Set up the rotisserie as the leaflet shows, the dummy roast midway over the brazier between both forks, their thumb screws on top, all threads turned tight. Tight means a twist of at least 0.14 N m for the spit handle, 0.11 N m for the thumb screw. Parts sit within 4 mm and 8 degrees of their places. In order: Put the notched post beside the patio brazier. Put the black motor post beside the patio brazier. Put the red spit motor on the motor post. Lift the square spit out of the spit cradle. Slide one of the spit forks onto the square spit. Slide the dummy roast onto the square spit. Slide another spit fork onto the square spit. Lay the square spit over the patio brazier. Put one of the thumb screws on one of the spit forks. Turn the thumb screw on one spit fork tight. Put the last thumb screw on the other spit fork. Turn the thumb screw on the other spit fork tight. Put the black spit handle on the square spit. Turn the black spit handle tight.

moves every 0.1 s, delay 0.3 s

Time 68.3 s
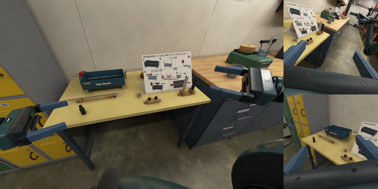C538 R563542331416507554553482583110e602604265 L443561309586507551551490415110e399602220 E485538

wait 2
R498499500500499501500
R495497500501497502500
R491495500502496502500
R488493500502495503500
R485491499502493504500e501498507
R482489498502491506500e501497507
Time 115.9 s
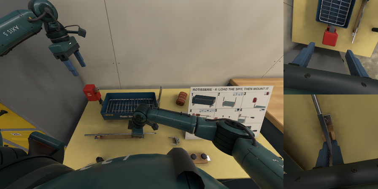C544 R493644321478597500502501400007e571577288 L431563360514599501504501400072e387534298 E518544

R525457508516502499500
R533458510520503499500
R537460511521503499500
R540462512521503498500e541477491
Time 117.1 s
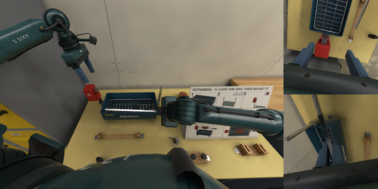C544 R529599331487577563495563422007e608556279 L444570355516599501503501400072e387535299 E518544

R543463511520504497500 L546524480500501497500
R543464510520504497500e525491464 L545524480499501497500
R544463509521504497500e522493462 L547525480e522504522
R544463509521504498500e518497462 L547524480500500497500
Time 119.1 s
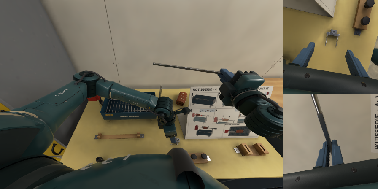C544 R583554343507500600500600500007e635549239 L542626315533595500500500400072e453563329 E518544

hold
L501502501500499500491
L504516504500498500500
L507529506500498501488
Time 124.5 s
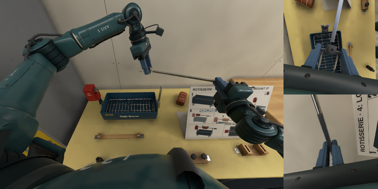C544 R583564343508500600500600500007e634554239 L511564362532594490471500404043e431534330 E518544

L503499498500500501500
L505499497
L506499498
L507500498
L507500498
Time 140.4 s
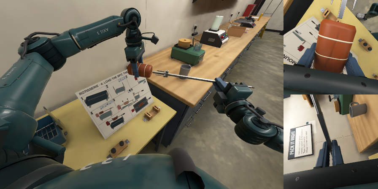C544 R583564343508500600500600500007e634554239 L500569365514599496471500404060e430533330 E518544

L506500498
L507499498
L507499498
L506499498
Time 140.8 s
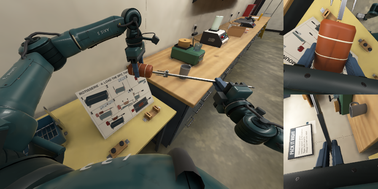C544 R583564343508500600501600500007e634554239 L501569365514599496471500404060e430533330 E518544

hold
hold
hold
L517499494
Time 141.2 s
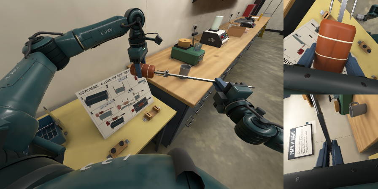C544 R583564343508500600500600500007e634554239 L503569364514599496471500404060e432533330 E518544

L534499489
L542499487
L540499487
L540499487
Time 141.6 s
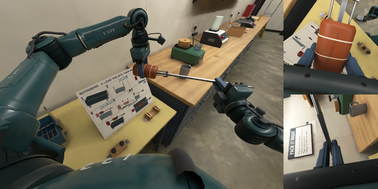C544 R583564343508500600501600500007e635554239 L506569363514599496471500404060e434533331 E518544

L539499487
L541499487
L541500487
L539500487
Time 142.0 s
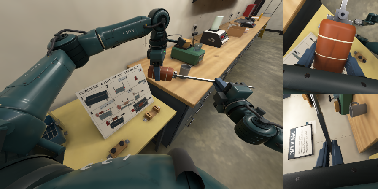C544 R583564343508500600500600500007e634554239 L526569357513599496471500404060e448532332 E518544

L540499487
L540499488
L538499488
L525499492
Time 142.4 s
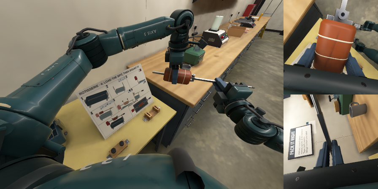C544 R583564343508500600500600500007e634554239 L543569352513599496471500404060e464531331 E518544

L513499496
L507499498
L505499498
L504500498
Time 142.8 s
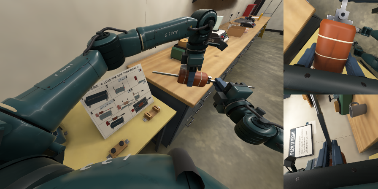C544 R583564343508500600500600500007e634554239 L557569348513599496471500404060e479529327 E518544

hold
hold
L499499500
L499500500500500500520
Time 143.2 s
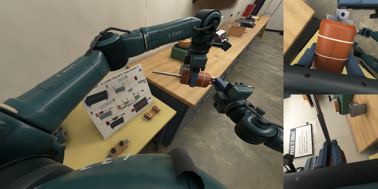C544 R583564343508500600500600500007e634554239 L559569347514599496471500404060e481529326 E518544

hold
L500500500
hold
L500497500
L498486500
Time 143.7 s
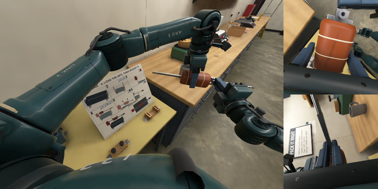C544 R583564343508500600501600500007e634554239 L559569347514599496471500404077e481529326 E518544

L496475501
L495469501
L494468501
L487464501
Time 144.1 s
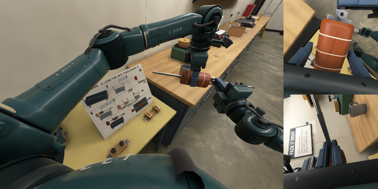C544 R583564343508500600501600500007e634554239 L558565347514599496471500404080e481528326 E518544

L477463501
L463472501
L453486501500500500497
L448499502
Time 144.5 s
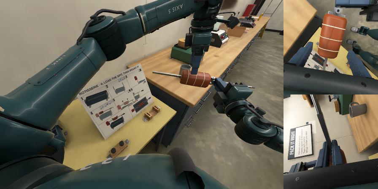C544 R583564343508500600500600500007e634554239 L554550348514599496471500404080e480521325 E518544

L448506501e446503509
L448512501499500501500e446504505
L449515501
L450519501
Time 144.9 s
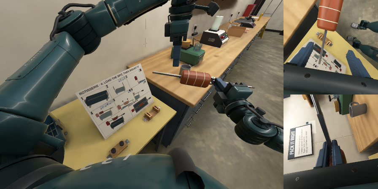C544 R583564343508500600501600500007e634554239 L537545348514599497471501404077e462519329 E518544

L450521501499500500497
L451523500499500500497
L454524500
L455526501
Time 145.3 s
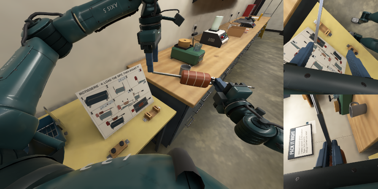C544 R583565343508500600501600500007e634554239 L512552349514599496471501404077e439522330 E518544

L455528501
L457531501
L459534501
L462537500
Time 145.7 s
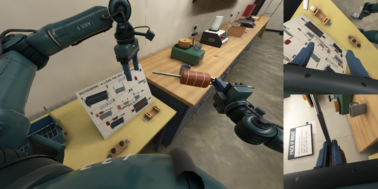C544 R583565343508500600501600500007e634554239 L492563349514599496471500404074e419530326 E518544

L467540500
L474544500
L482544500
L490529500
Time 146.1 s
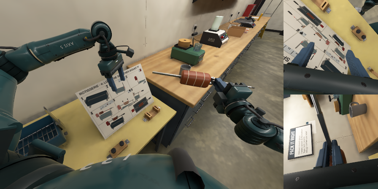C544 R583565343508500600501600500007e634554239 L475578349514599496471500404074e404538317 E518544

hold
hold
hold
hold
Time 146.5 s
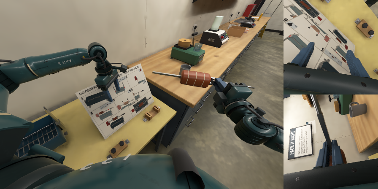C544 R583565343508500600501600500007e634554239 L468593350514599496471500404074e397543311 E518544

hold
B507498495
B518495485
B532491474
B543487466
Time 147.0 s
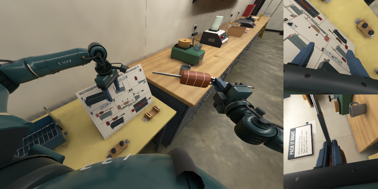C544 R583565343508500600501600500007e634554239 L468593350514599496471500404074e397543311 E518544

B552484459
B557482454
B559481452
B558481452
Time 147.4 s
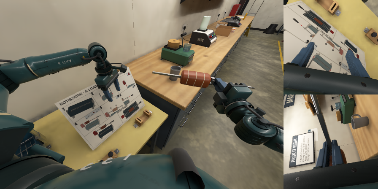C544 R583564343508500600501600500007e633554239 L468593350514599496471500404074e395543307 E518544

B554482455
B547485461
B538488469
B526493479
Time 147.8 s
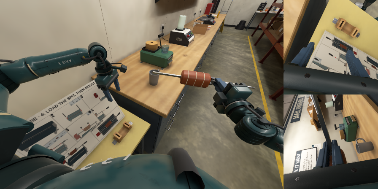C544 R583565343508501600500600499007e632554238 L468593349513599496471500404074e394543306 E518544

B513497489
hold
hold
hold
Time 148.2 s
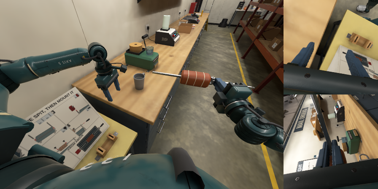C544 R583565343508501600500600499007e633554238 L468593349513599496471500404074e396543310 E518544

hold
hold
hold
hold
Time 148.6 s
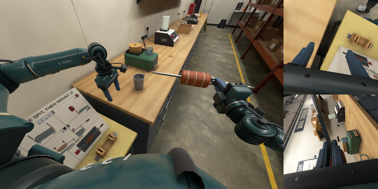C544 R583565343508500600501600500007e634554239 L468593350514599496471500404074e397543311 E518544

L484486501498482502500
L467472502495463504500
L459467502494456504500
L458469502494456505500
L458471503495457505500
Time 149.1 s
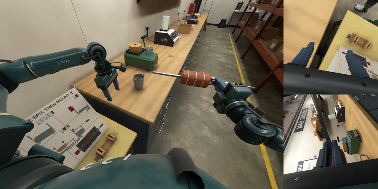C544 R583565343508500600500600500007e634554239 L465591350513599496481498402074e396543310 E518544

L457473503496457505500
L456475503496457505500
L454478503496457506500
L452483503496457506500
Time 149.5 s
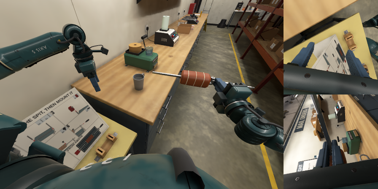C544 R583565343508500600501600500007e634554239 L447577351510599495546491412074e389539302 E518544

L451487503497457506500
L450494503497457506500
L450501503498456506500
L451512503498456506500
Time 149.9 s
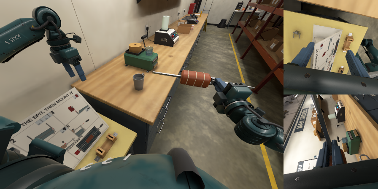C544 R583565343508500600501600500007e634554239 L427567352506600494591492459074e384537295 E518544

L455521502498457506500
L460530502499456506500
L466537502500456507500
L473542501500456507500
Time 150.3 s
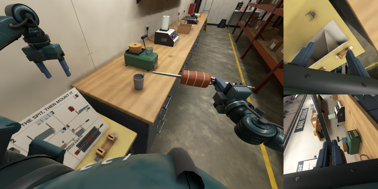C544 R583565343508500600501600500007e634554239 L406568353503600493597499523074e381538289 E518544

L478545501500457506500
L482547500500457506500
L486549500501456507500
L489550500502456507500
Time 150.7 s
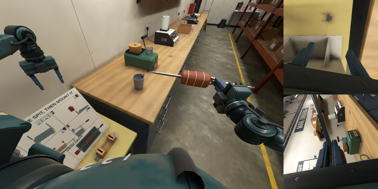C544 R583565343508500600501600500007e634554239 L392581353500600492568506573074e379539284 E518544

L492550500502456507500
L494550500502456507500
L495550500502457507500
L496551499503456507500e507508515
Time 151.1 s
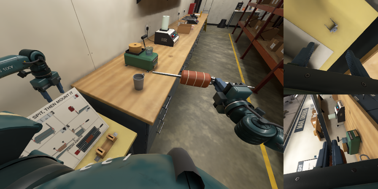C544 R583565343508500600501600500007e634554239 L384604353496599491501509600074e379540284 E518544

L498547499503459506500e508507516
L500527500502475504500
L500508500501491502500
L500500499
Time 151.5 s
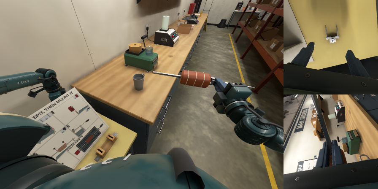C544 R583565343508500600501600500007e634554239 L382627353492599489439504579074e381544290 E518544

hold
L500502500500500500489
L497516501500499500500
L495529501500498500486
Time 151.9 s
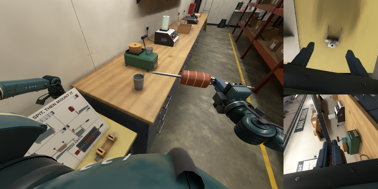C544 R583565343508500600501600500007e634554239 L381634353491599489422500563074e383546292 E518544

L496529499
L498521498
L499511499
hold
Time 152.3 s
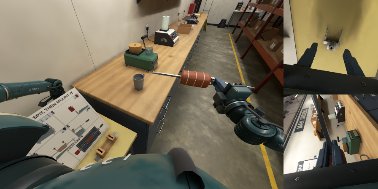C544 R583565343508500600501600500007e634554239 L380641354491599489421500562059e385548295 E518544

hold
L500500500500500500460
L500500500500500500460
L500500499500500500460
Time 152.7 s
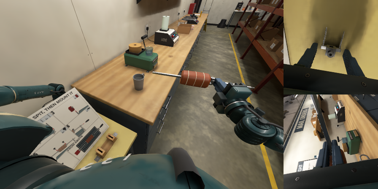C544 R583565343508500600501600500007e634554239 L380647353491599489421500561059e386550297 E518544

L500499499500500500460
L500499500500500500490
L500500500500500500490
L500500500500500500490
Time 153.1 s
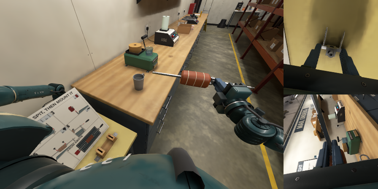C544 R583565343508500600501600500007e634554239 L380647353491599489421500561044e386550297 E518544

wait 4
R500480500 L500490500
R500464500 L500478500500503499500
R500471499 L500464500499518496500
R499490499 L502454499498535494500
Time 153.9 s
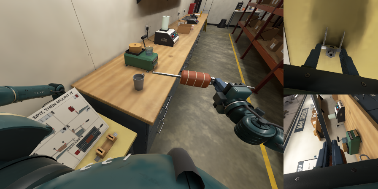C544 R583565343508500600501600500007e634554239 L380647353491599489421500561043e386550297 E518544

L503449499498543493500
L504449499498544493500
R500499499 L505449498498544493500
L506450498498544494500
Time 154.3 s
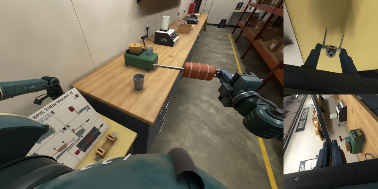C544 R583555343508500600500600500007e635550239 L380632353493599490440504580043e382545291 E518544

L508450497498544494500
L510450496499544493500
L513451494500544493500
L516452493500544494500
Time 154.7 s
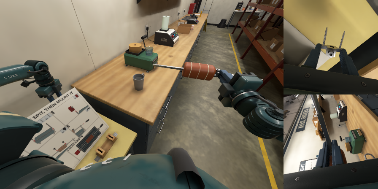C544 R583555343508500600500600500007e635550239 L382610352496600491503509600043e379541284 E518544

L520454491500545494500
L523456489500545494500
L528460487501544494500
L532464485501544494500
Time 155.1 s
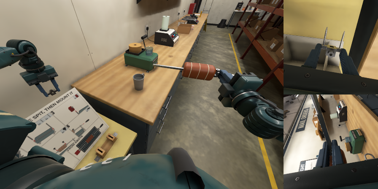C544 R583555343508500600500600500007e635550239 L388589350500600492564506577043e377539280 E518544

L537471483501544494500
L541477482502544494500
L544485480502544494500
L546492479502543494500
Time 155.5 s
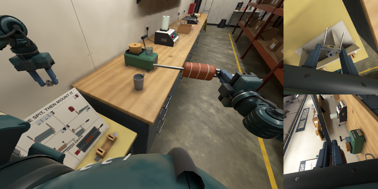C544 R583555343508500600500600500007e635550239 L400571345503600493598499520043e377538279 E518544

L547500478503544494500
L547506478503545494500
L546511478503544494500
L546516479504544494500
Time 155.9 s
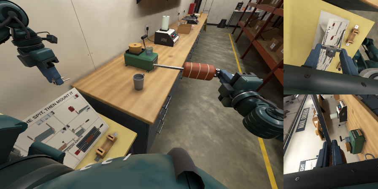C544 R583555343508500600500600500007e635550239 L418564336506600494589492456043e378537281 E518544

L545520479504544494500
L544522479504544494500
Re501500500 L542524480505543494500e507500515
L539525482505541494500e508500516
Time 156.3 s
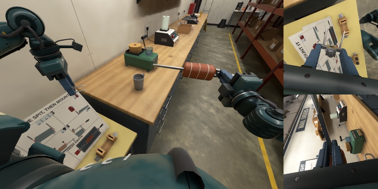C544 R583555343508500600500600500007e635550239 L436567328509600495549491413043e379538284 E518544

L524515489504526496500e506500511
L509506496
L501501499500501499500
hold
